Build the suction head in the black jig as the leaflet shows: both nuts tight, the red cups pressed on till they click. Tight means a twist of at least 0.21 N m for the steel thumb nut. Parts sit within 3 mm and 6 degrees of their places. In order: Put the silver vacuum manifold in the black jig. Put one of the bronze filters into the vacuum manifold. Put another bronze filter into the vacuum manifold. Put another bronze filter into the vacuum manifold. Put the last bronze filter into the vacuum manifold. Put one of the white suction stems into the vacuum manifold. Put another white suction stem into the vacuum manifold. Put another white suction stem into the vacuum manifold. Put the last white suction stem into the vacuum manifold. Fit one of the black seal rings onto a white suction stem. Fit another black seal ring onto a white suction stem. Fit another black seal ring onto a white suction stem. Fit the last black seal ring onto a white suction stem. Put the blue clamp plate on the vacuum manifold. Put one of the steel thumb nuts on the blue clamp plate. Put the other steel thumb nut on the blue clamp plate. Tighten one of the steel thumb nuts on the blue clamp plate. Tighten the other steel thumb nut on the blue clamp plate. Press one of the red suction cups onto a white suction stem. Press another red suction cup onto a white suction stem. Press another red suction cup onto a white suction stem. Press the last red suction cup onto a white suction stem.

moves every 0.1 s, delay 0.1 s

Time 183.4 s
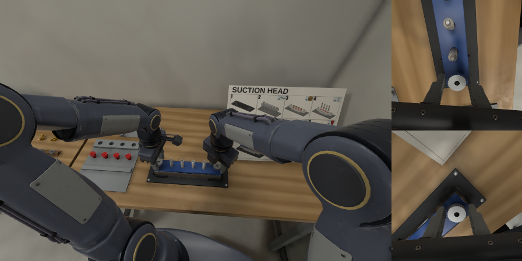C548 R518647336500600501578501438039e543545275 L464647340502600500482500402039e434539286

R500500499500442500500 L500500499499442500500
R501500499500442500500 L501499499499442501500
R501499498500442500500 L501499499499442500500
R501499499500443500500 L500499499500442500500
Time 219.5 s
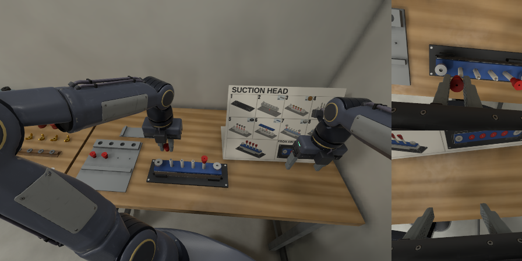C548 R582628324500600500600500494080e577539252 L476627342499600500600501493020e433539282

L548497488
L540503490
L525512494
L511519497
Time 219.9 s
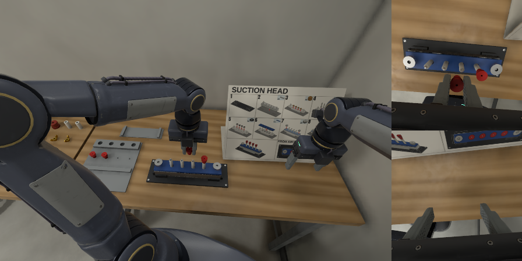C548 R582628324500600500600500494080e577539252 L494627337500600500600500493020e438539290

L503521498
L500518499
L499510499
L499504499
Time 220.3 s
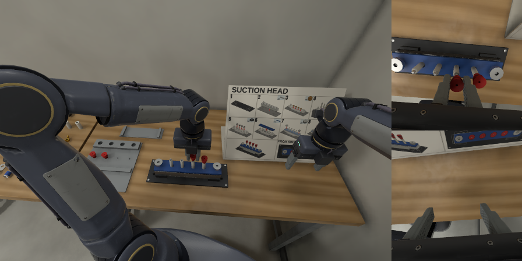C548 R582628324500600500600500494080e577539252 L495635337500600500600500493020e441539294

hold
hold
L500503500
L500506500
L499508499
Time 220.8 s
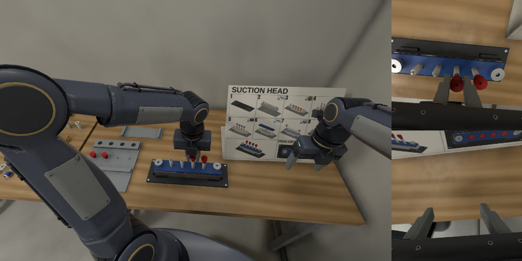C548 R582628324500600500600500494080e577539252 L495636337500600500600500493020e442539295

L499506499
L500504499
L500502499
hold
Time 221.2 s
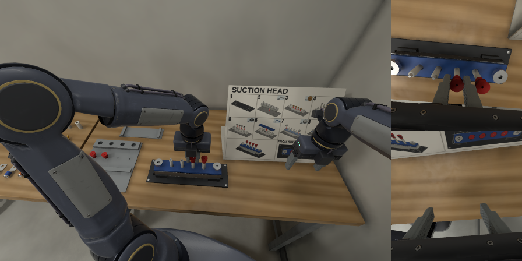C548 R582628324500600500600500494080e577539252 L495638337500600500600500493020e443539296

L500502499
L500499499
hold
L500500499
hold
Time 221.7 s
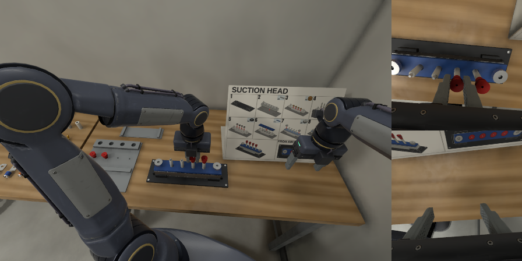C548 R582628324500600500600500494080e577539252 L495638337500600500600500493020e443539296

L500499499
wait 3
L500499499500500500515
L500500499500500500506
hold
hold
L500499499
L500491499
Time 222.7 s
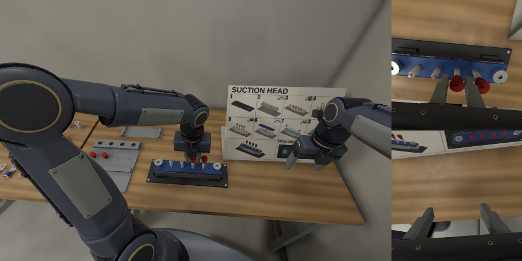C548 R582628324500600500600500494080e577539252 L495638337500600500600500493026e443539296

L500478499
L499469499
L496466500501500500505
L485474502
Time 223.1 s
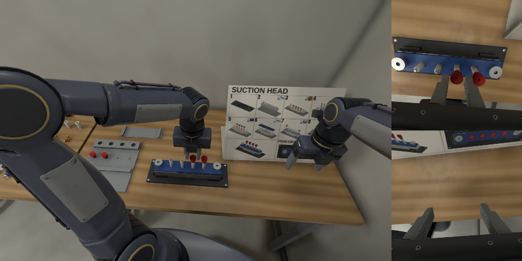C548 R582628324500600500600500494080e577539252 L495631337500600500600500493026e440539292

L470487505500500500500
L456501508
L449509510
L445514510
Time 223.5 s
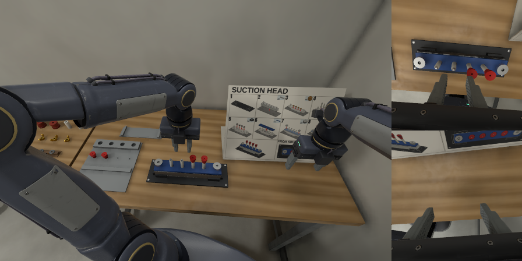C548 R582628324500600500600500494080e577539252 L485625339500600500600500493031e435538285

L446516510
L445517510
L447517510
L447518509
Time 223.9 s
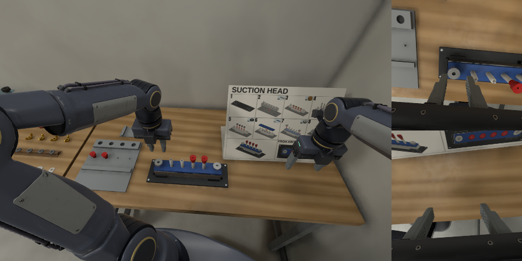C548 R582628324500600500600500494080e577539252 L462631344500600500600500493031e432539280

L448518509
L446519510
L447518511
L447518510
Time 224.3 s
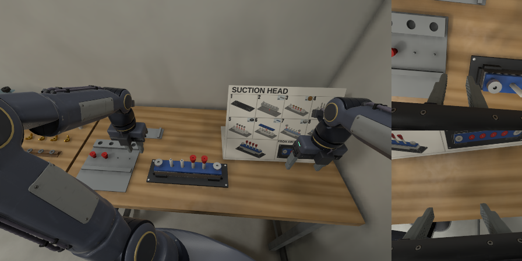C548 R582628324500600500600500494080e577539252 L440639348500600500600500493031e432539282

L447518510
L448518510
L449516510
L457513508
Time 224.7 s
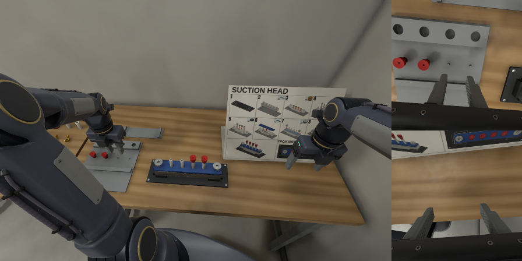C548 R582628324500600500600500494080e577539252 L418647353500600500600500493031e432541292

L468509505
L481505502
hold
L499499500
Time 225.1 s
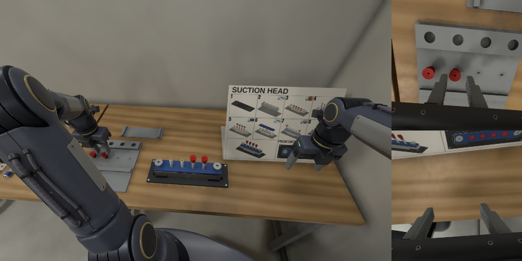C548 R582628324500600500600500494080e577539252 L404651355500600500600500493031e431544299

hold
hold
L501505499
L501514499
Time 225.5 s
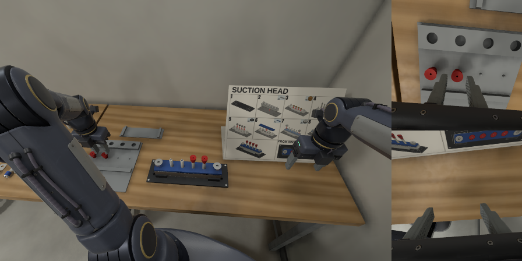C548 R582628324500600500600500494080e577539252 L404652356500600500600500493031e431544300

L501519499
L500518499
L500512499
hold
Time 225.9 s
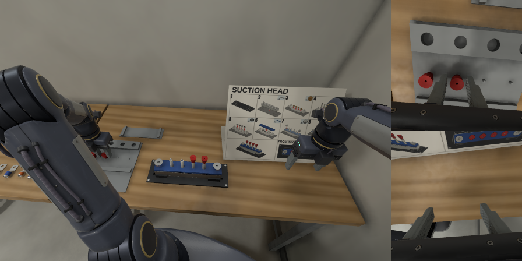C548 R582628324500600500600500494080e577539252 L404659356500600500600500493031e430546304

hold
L500499499500500500468
L500499499
hold
hold
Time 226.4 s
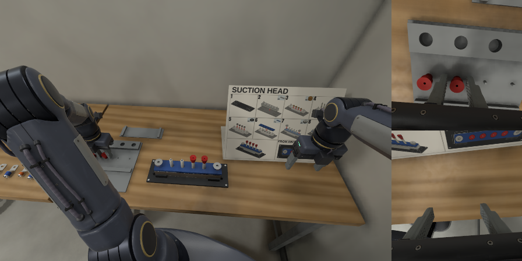C548 R582628324500600500600500494080e577539252 L404660356500600500600500493031e430547305

hold
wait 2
L501491499
L501478499
L510468497
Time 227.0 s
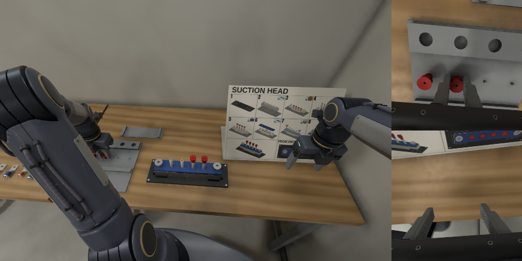C548 R582628324500600500600500494080e577539252 L404659355500600500600500493020e430547304

L523467494
L536470491
L544473489
L548475488
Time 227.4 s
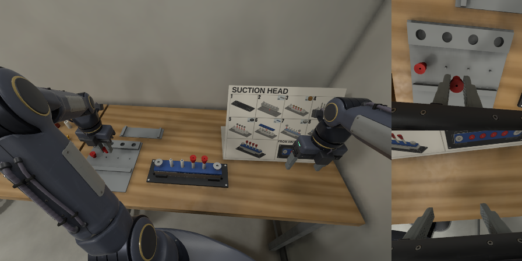C548 R582628324500600500600500494080e577539252 L412646354500600500600500493020e432541293

L550478488
L551479488
L552481488
L551482488
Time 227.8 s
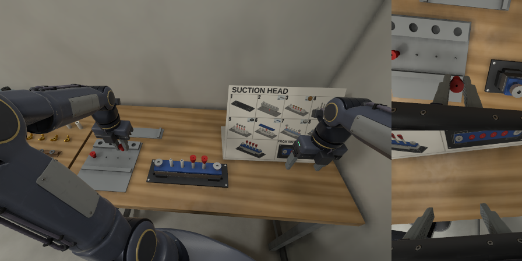C548 R582628324500600500600500494080e577539252 L433637349499600500600501493020e432539281

L552483488
L553484488
L553486488
L554488487
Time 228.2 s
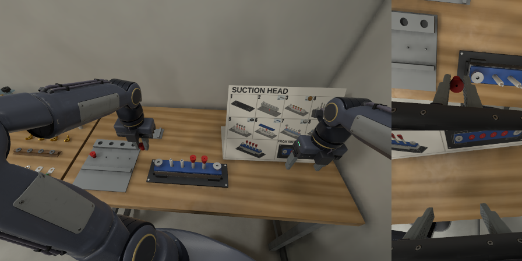C548 R582628324500600500600500494080e577539252 L454630345499600500600501493020e431539277

L554490487
L550494488
L546499489
L535507492
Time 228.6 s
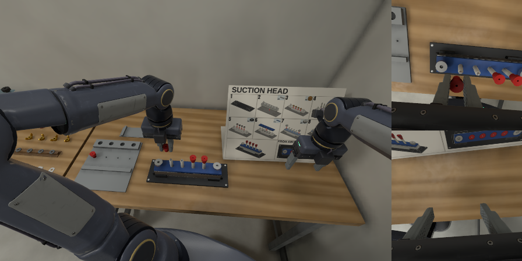C548 R582628324500600500600500494080e577539252 L475626340499600500600501493020e432539281

L520516495
L507521497
L501521499
L499515499
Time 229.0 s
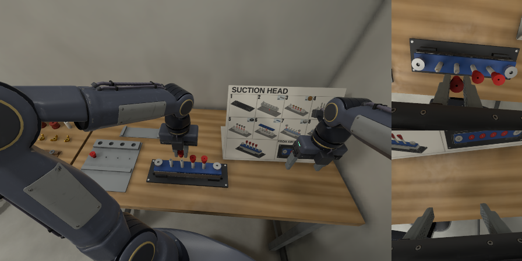C548 R582628324500600500600500494080e577539252 L485632338500600500600500493020e436539288

hold
hold
hold
L500500499
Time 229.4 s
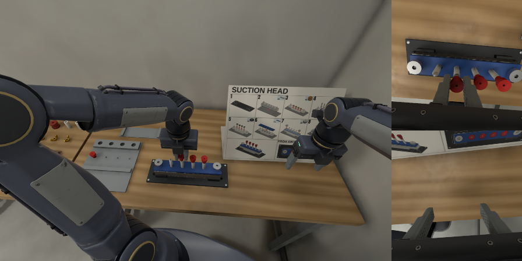C548 R582628324500600500600500494080e577539252 L485636338500600500600500493020e437539289

L500503500
L500506500
L500507500
L500506499
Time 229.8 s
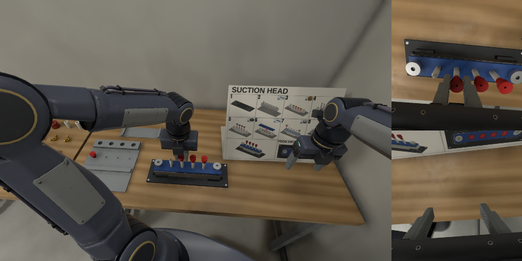C548 R582628324500600500600500494080e577539252 L485637338500600500600500493020e438539290

L500504499
hold
hold
L500500499
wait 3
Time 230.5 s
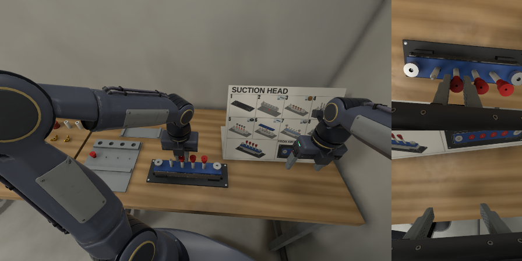C548 R582628324500600500600500494080e577539252 L486638338500600500600500493020e438539291

L500499499
hold
hold
hold
L500500499500500500514
L500500499500500500506
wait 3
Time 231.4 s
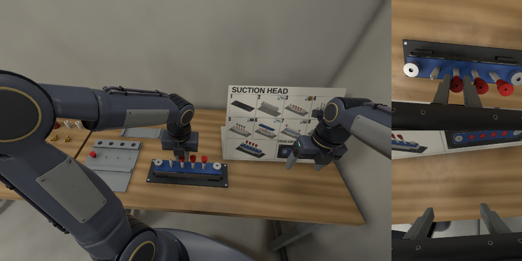C548 R582628324500600500600500494080e577539252 L486638338500600500600500493020e438539291

hold
L499499499
L499490499
L499477499
